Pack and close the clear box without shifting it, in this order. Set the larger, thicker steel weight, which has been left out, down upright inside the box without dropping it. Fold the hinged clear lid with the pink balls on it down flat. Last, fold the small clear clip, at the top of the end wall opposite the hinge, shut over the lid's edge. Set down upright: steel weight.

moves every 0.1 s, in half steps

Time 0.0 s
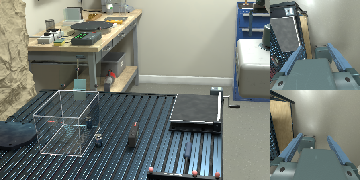C520 R724603681500600501598500479080e717540656 L638603698500600499598500481080e634540673

R499496498 L499496498
L483496492500498500500
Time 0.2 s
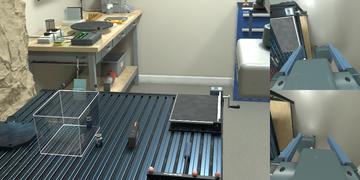C520 R724603681500600501598500479080e718540656 L638603698500600499598500481080e634540673

L458496487502494499500
L432496479506490499500
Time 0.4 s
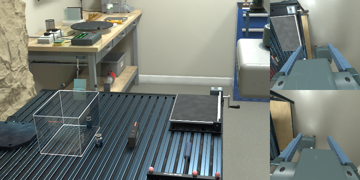C520 R724604681500600500598500479080e717540656 L632604696501600500599500484080e631540671

L414496472508488498500
L400494468514484498500
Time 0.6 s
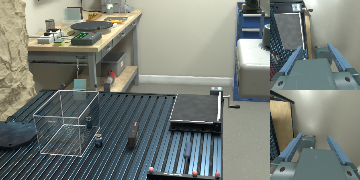C520 R723603681500600501598500479080e717540656 L623603693501600504599499488080e623540667

L387492467521482499500
L379488464529480500500
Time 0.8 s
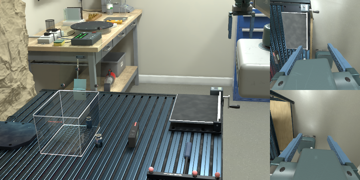C520 R723603681500600500598500479080e717540656 L610603690501599513600499495080e612540658

L381482464533480500500
L380476462538480502500
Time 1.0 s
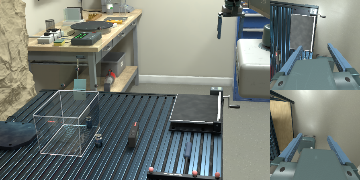C520 R723603681500600501598500479080e718540656 L597601686500597526600499503080e601540647

L383468463541480503500
R501496497 L383462463542480504500
